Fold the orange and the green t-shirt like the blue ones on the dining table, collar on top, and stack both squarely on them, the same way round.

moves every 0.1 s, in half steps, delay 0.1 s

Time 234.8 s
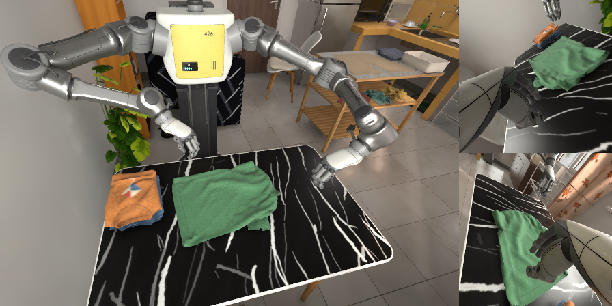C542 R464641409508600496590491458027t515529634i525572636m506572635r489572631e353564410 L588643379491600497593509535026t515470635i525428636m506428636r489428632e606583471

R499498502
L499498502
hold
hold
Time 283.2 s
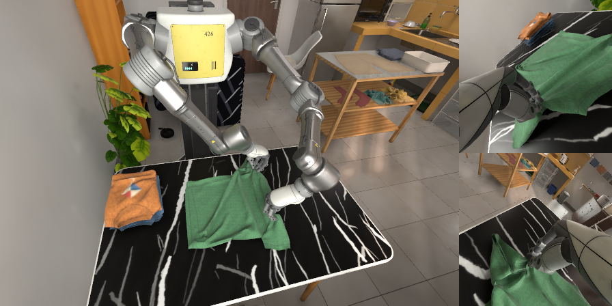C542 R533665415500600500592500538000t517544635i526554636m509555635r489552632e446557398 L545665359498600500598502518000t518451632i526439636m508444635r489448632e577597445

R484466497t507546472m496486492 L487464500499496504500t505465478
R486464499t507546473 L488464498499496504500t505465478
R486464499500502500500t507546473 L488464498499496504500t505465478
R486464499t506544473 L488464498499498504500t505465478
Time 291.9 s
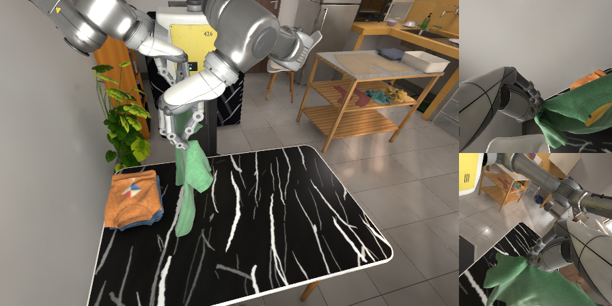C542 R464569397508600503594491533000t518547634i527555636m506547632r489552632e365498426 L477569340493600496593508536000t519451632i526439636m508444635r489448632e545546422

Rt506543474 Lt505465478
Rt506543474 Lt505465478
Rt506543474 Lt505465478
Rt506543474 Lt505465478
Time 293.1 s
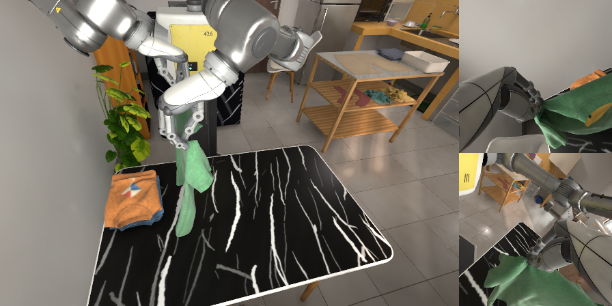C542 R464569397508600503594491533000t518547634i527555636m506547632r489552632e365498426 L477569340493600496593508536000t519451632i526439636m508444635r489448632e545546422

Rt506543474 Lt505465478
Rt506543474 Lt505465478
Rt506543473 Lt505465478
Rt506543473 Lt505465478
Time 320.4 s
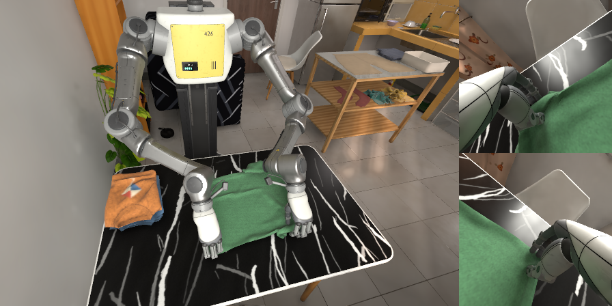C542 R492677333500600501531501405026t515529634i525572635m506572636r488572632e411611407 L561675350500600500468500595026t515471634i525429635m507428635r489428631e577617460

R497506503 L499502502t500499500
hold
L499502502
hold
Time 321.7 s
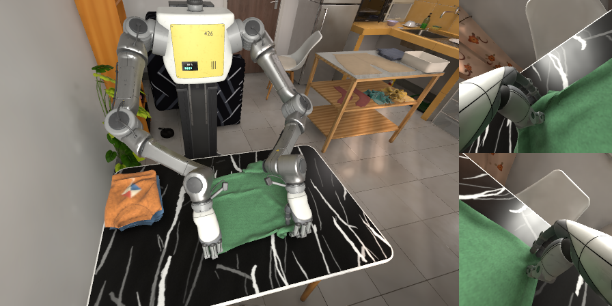C542 R492677333500600500531500405026t515529634i524571635m507572635r488572632e411611407 L561676350500600500468500595025t515470635i525429635m507428635r489428631e577618460

Li500506500m500505500r500505500
Rt501505500i500496500m500496500r500494500 Lt501493499i500506500m500505500r500505500
R499506502t501505500i500496500m500496500r500494500 L500504500t501493499i500506500m500505500r500505500
Rt501505500i500496500m500496500r500494500 Lt501493500i500506500m500505500r500505500
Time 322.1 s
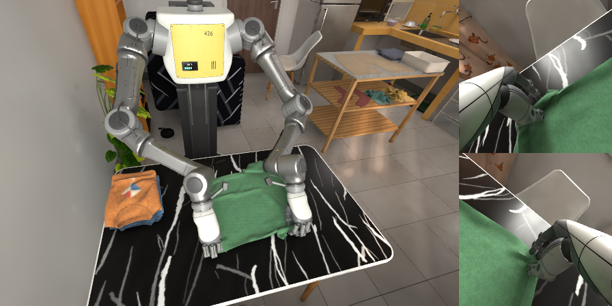C542 R492677333500600501531500405018t516533634i525567635m506567635r489566632e411611407 L561676350500600500468500595014t516465635i525435636m507434635r489434631e577618460

Rt501505500i500495500m500496500r500494500 Lt501494500i499506500m500505500r500505500
Rt501506500i500495500m500496501r500494500 Lt501497499i499507499m500506499r500505500
R499504502t501506500i500495500m500496501r500494500 Lt500498499i499508499m500506500r500506500
Rt501506500i500495500m500495500r500494499 Li500507499m500505500r500506500
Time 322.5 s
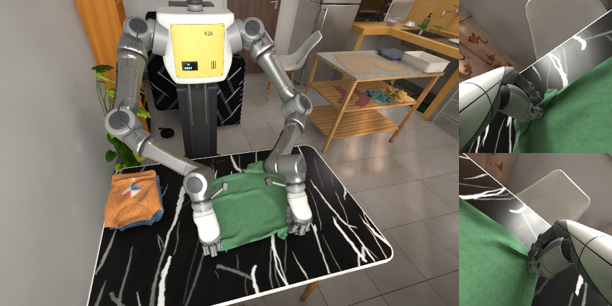C542 R492677333500600501531500405010t516537635i525563635m506563635r489559632e411611407 L561676350500600500468500595006t516462636i525440636m507439636r489439632e577618460

Rt501507500i499495500m500494500 L500502503i500507498m500505500r500506500
Rt500503499i499494499m500494499 Lt501492498i499505498m500502499
Ri500493499m500494500r500499500 Lt503474490i496513494m499506496
Rt501509497i499494498m500497498 L499504502t505459480i493522489m499511493
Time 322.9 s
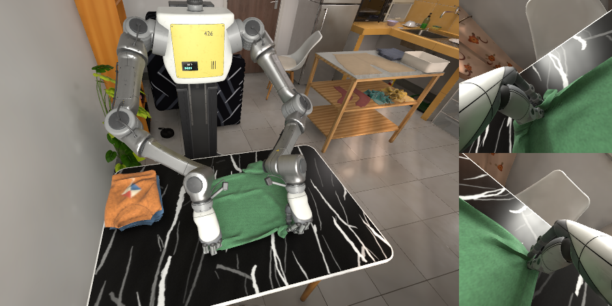C542 R492676333500600501531500405002t517540636i525558636m507558636r489552631e411611407 L561676350500600500468500595002t516463635i526445636m507445636r489447632e577618460

Rt503528490i497488494m499494496 Lt507453474i492527486m499513493r500501500
Rt506543479i494480489m499489493 Lt507454474m499513493
Rt507549472i493474486m499486492 Lt507455474
Rt507548472i493474486 Lt507454474
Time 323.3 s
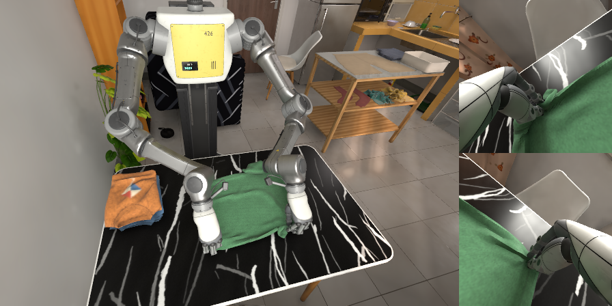C542 R492677334500600500531500405000t517542635i526557636m506557636r489552631e411611407 L561676350500600500468500595000t517460634i527445636m509445635r489449632e577618460

Rt507548473 Lt507454474i491527485m497514492
Rt507547472 Lt507454474i491528485m497515492
R497504500t507547472 Lt507454474
Rt507547472 Lt507454474
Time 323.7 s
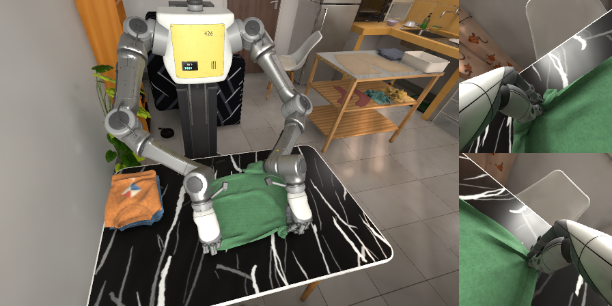C542 R492676333500600500531500405000t517543635i525557636m507558636r489552631e411611407 L561676350500600500468500595000t517459634i526444636m506445635r489449632e577618460

Rt507547472 Lt507455474
Rt507547472 Lt507455474
Rt507547472 L499504502t507455474
Rt507547472 Lt507455474
R499506502t507547472 Lt507455474
Rt507547472 Lt507455474
Rt507547472 Lt507455474
Rt507547472 Lt507455474
Rt507547472 Lt507455474
Rt507547472 Lt507455474
Rt507547472 Lt507455474
Rt507547473 Lt507455474
Rt507547473 Lt507455474
Rt507547472 Lt507455474
Rt507547472 Lt507455474
Rt507547473 Lt507455474
Rt507547473 Lt507455474
R497502503498500499500t507547473 L499500502t507455474
R496494505494498498500t507547472 L498486506496500499500t507455474
R495482506487498497500t507547472 L497472510488500498500t507455474
R494474511485500496500t507547472 L496464515485500496500t507455474
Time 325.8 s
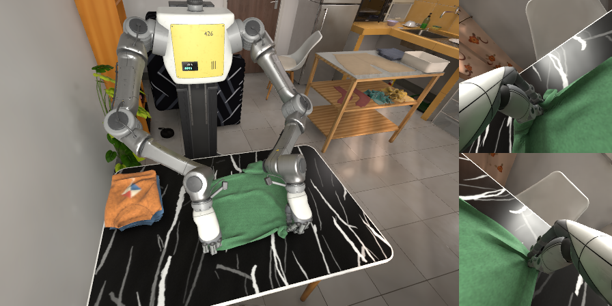C542 R492676334501600499531498405000t517543635i525557636m507558636r489552631e410612407 L561675350500600499468501595000t517459634i526444636m506445635r489449632e577618461

R496472515487500494500t507547472 L495462519485500496500t507455474
R493474515487500494500t507547472 L494464521487500494500t507455474
R493476515487500497500t507547472 L492470522488500495500t507455474
R493480518487500497500t507547472 L493472525488500495500t507455474
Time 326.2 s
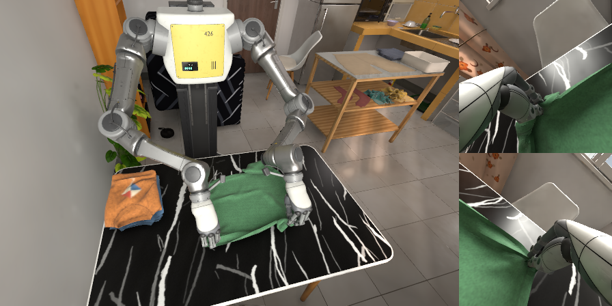C542 R492672335504599489531489406000t517543635i525557636m507558636r489552631e404614409 L561669353503599489469511594000t517459634i526444636m506445635r489449632e581620467

R492482519487500494500t507547472 L492476529487500497500t507455474
R492486522488500495500t507547472 L489478532487500497500t507455474
R491488524488500495500t507547472 L488482534488500495500t507455474
R489488522487500494500t507547472e478512511 L488486534488500495500t507455474e509512530
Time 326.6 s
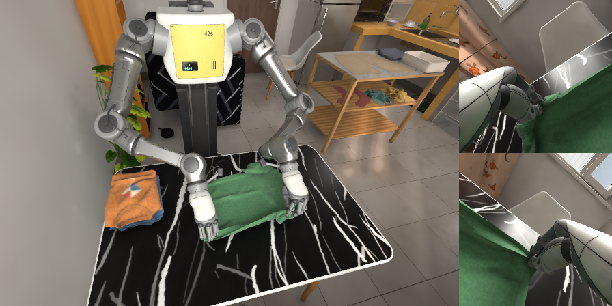C542 R490667339507597478531477408000t517543635i525557636m507558636r489552631e398617412 L559662359506597478469522592000t517459634i526444636m506445635r489449632e584623474

R491490521488500495500t507546472 L489488532488500495500t507455474
Rt507546472 L494494521t506455474
Rt507546472 Lt506455474
R499500502t507546473 Lt506455474
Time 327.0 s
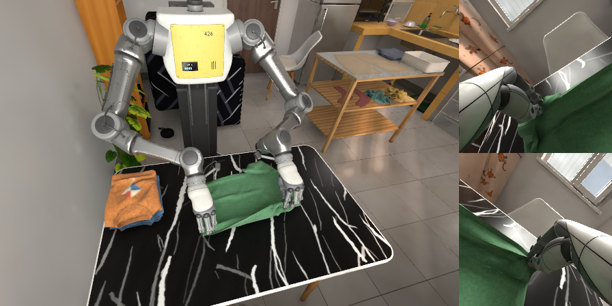C542 R489665343510595471530469410000t517543635i525557636m507558636r489551631e394619414 L557660364509595471470530590000t517458634i526444636m506445635r489449632e586626481

Rt507546473 L497498500t506455474
Rt507546472 Lt506455474
Rt507546472 Lt506455474
Rt507546472 Lt506455474
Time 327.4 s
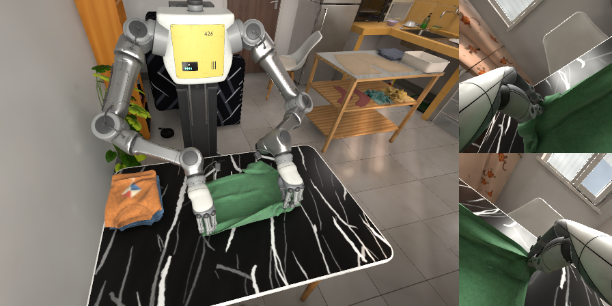C542 R489665343510595471530470410000t517543635i525557636m507558636r489552631e394619414 L557660364509595471470530590000t517458634i526444636m506445635r489449632e585626481

R498496506496500499500t507546473 L497498510496500499500t506455474
R495496516490500497500t507546473 L492496522490500497500t506455474
R492496522485500496500t507546473 L489496532487500494500t506455474
R491498524485500496500t507546473 L486500535487500494500t506455474
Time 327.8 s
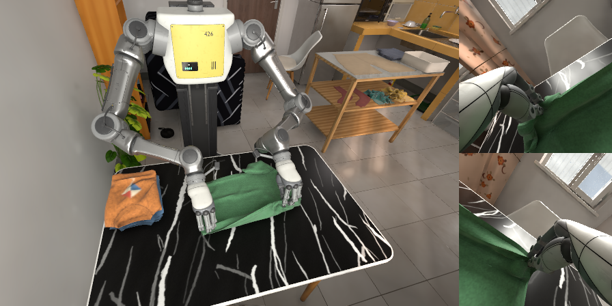C542 R489665344511594468530466411000t517543635i525557636m507558636r489552631e393621416 L556660366510594468470533589000t517458634i526444636m506445635r489449632e585627483

R492502522487500494500t507546473 L488506534487500494500t506455474
R492508522488500495500t507546473 L490512531487500494500t506455474
R492512519487500497500t507546473 L490518528487500497500t506455474
R493516518485500496500t507546473 L490522525487502497500t506455474e488520534
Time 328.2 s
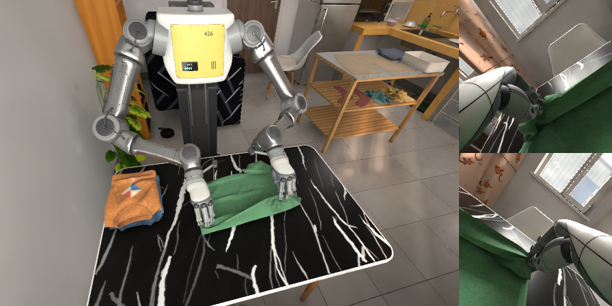C542 R487665348514590459528457414000t517543635i525557636m507558636r489551631e390626421 L554661373514590459472543586000t517458634i526444636m506445636r489449632e584632492

R493518515487500494500t507546473 L492526522485500496500t506455474e487520531
R495520512487500494500t507546473 L495528519485500496500t506455474e483522530
R497522510485500496500t507546473 L496530515487500494500t506455474e478524526
R498522509485500496500t507546473 L497530510487500494500t506455474e477522522
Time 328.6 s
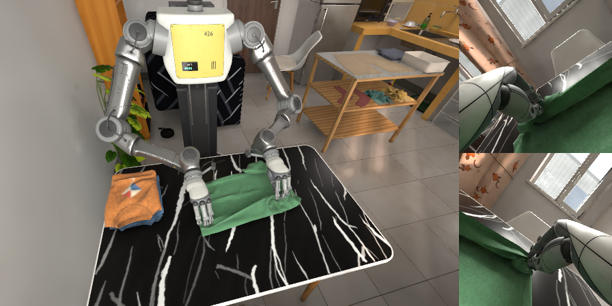C542 R486669351516585450527447419000t517543635i525557636m507558636r489551631e388631426 L553666377516585450473553581000t517458634i526444636m506445636r489449632e581637500

R496518507491500495500t507546473 L496524507490500497500t506455474
Rt507546473 Lt506455474
R499500502t507546473 Lt506456474
Rt507546473 L499498502t506456474
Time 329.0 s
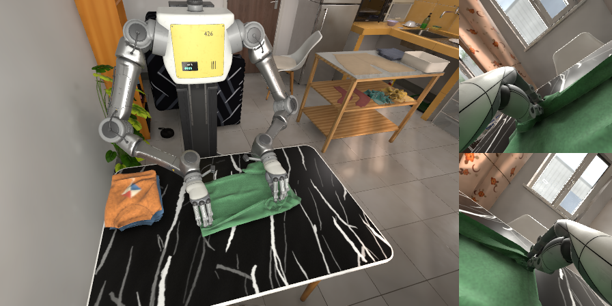C542 R486672352518581444525441423000t517543635i525557636m507558636r489551631e388634430 L552671378519581444475559577000t517458634i526444636m506445636r489449632e578640503

Rt507546473 Lt506456475
Rt506541477i495477488m499487492r500502500 Lt505461479i492525487m499512493r500498500
Rt502520490i498492495m499497496r500509501 Lt502481491i497506497m500500497r500491500
Rt499496498i500508499m499508498r500511500 Lt499504499i498492499m501488500r500485500
Rt498488500i500511500m499510500r500514500 Lt498512500i499488499m502486501
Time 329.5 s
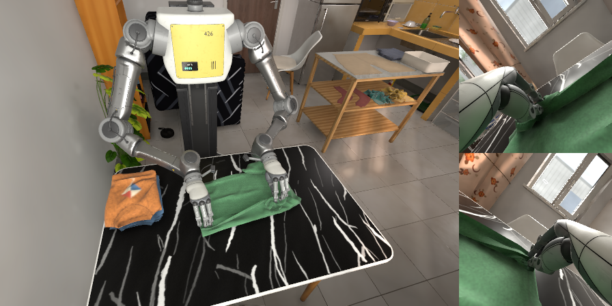C542 R486672352518581444525441423000t517544634i525559636m507559636r488555631e389634430 L552671378519581444475559577000t517457634i527442637m504445635r489446631e578640504

Rt497485501i499511500m500511501r500510500 Lt498515501i499489498m501487501r500490500
Rt498490501i500506500m500505501r500507500 Lt498509501m501494500
Rt500497500i500501500m500501500 Lt500502501i500498500m500499500
Li500501501
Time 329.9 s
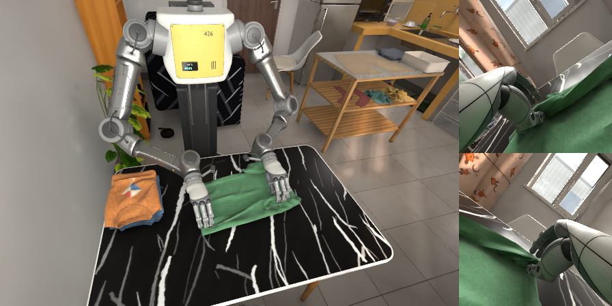C542 R486672352518581444525441423024t515531634i525571635m506571635r488570631e389634430 L552671378519581444475559577025t515470634i525429635m507429635r489430632e578640504

Rt500501500i500499500
hold
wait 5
R495494512497500500500 L497492510497500500500
R491490521496498499500 L495486519496500499500
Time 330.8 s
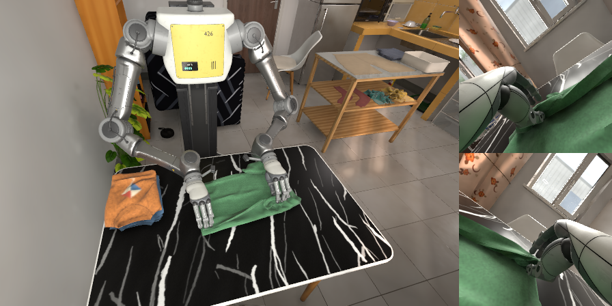C542 R486672352518581444525441423023t515532634i525570635m506570635r488570631e389634430 L552671378519581444475559577022t515469635i525430636m506430635r489430632e578640504

R490488525496498499500 L494484523496500499500
R491486524496500499500e488500505 L494484523496500499500
R492486522e487498503 L494484521498500499500
R492486522502500501500 L493484518
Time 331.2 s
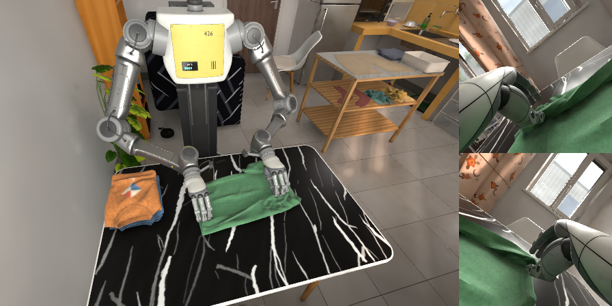C542 R484670356519579442525439425023t515532634i525570635m506570635r488570631e385634432 L551668382519579442475561575022t515469635i525430636m506430635r489430632e578641508

R491486521504500501500 L493486518503500500500
R492484522 L495484519504500501500
R492482522502500501500 L495484519
R492484519502500501500 L493484518502500501500
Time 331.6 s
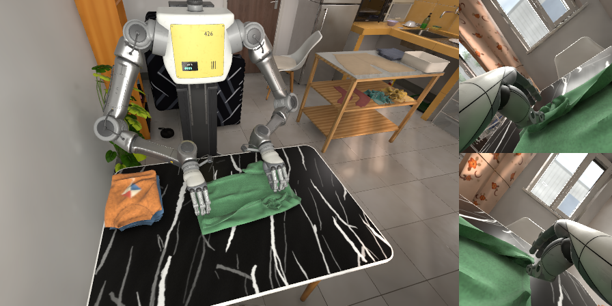C542 R482667361519580443526440424023t515532634i525570635m506570635r488570631e382634433 L550664387519580443475560576022t515469635i525430636m506430635r489430632e579640510

R495490512
L497496503
L499498502
hold
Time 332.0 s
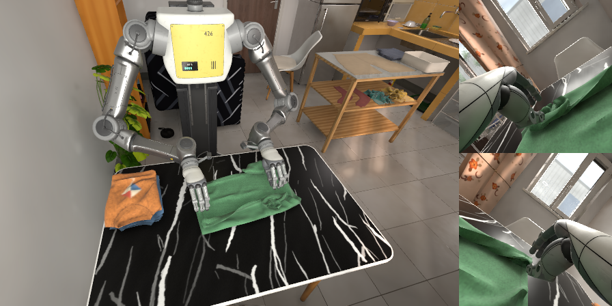C542 R482665363519581444526441424023t515532634i525570635m506570635r488570631e381634434 L549663388518581444474559577022t515469635i525430636m506430635r489430632e580640511

R499496504503500500500 L499496504503500500500t500501500i500499500m500499500r500499500
R493492518510500503500 L492490519510500503500t500502500i500498500m500498500r500498500e514490496
R489488530518502507500 L485484537516500505500e518486500
R487486538522502508500 L480482546521500506500
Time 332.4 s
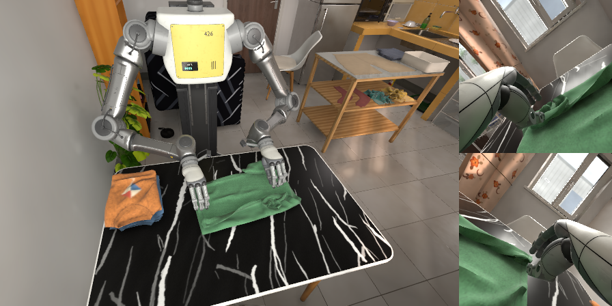C542 R481665366517584448527445421022t515532634i525570635m506570635r488570631e380634433 L548662391517584448474555579025t515470635i525429636m506429635r489429632e581639511

R488486540523500506500e490488490 L481484549523500506500
R488488540523500506500e493486486 L480484546525500507500
R488488537522500508500 L480484546525500507500
R488492537524500509500 L480488546523500506500
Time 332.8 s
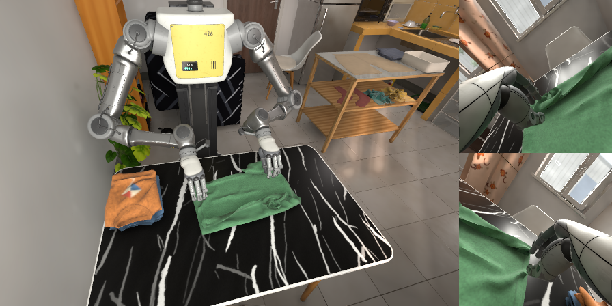C542 R478663375513592463529461413022t515532634i525570635m506570635r488570631e378632432 L544659402512592463471539587026t515471635i525428636m506428636r489428632e584637512

R488496540524500509500 L481496549523500506500
R487504541524500509500 L481504549525500507500e504496495
R488510540524500509500 L481510549525500507500e503496497
R488514540522500508500 L481514549523500506500
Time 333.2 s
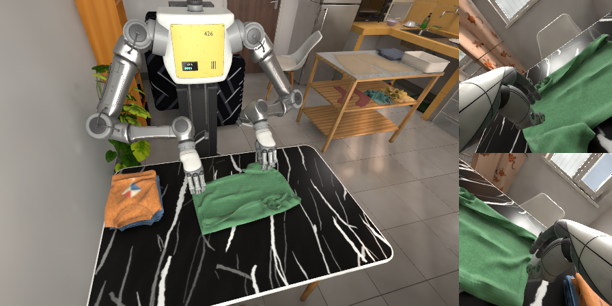C542 R476663382508597477530476408022t515532634i525570635m506570635r488570631e377631431 L540659412507597477470524592026t515471635i525428636m506428636r489428632e585636512

R487514538522500508500 L481514549523500506500
R487514538524500509500 L481514549525500507500
R489512535522500508500 L482512544522500508500
R494506523513500506500e504496493 L487508528515500504500
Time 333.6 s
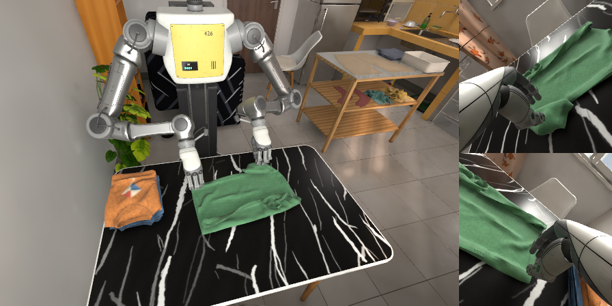C542 R473667392502600496531496405022t515532634i525570635m506570635r488570631e377631431 L536663424501600496469504595026t515471635i525428636m506428636r489428632e584637514

L495502512
hold
hold
hold
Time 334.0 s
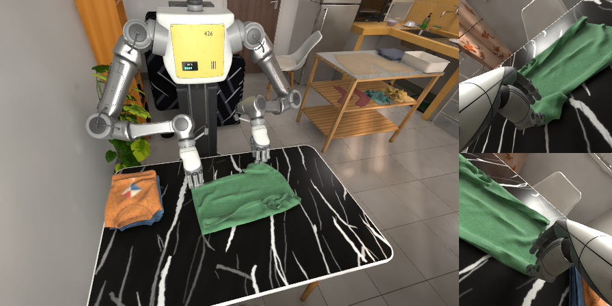C542 R472667394500600500531501405022t515532634i525570635m506570635r488570631e377630431 L535664426500600500469500595026t515471635i525428636m506428636r489428632e584637514

hold
L507494472504500501500t500502500i500498500m500498500r500497500e508492465
L516488443507500504500t499505500i500495500m500495500r500495500e509484435
L520484428509500505500
L519484430510500503500
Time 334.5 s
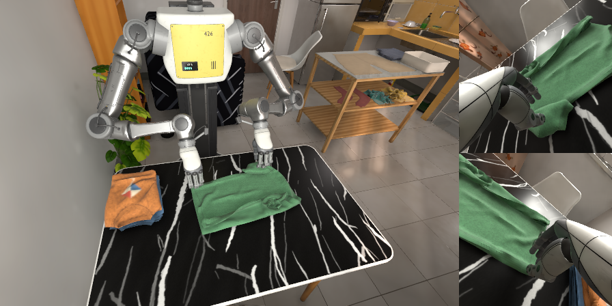C542 R472667394500600500531500405022t515532634i525570635m506570635r488570631e377630431 L537663419499600505469495595033t515474635i525425636m506425636r489424632e585636507

L519484433509498502500
L519484433507498504500
L519484433507500504500
L519484433509500502500
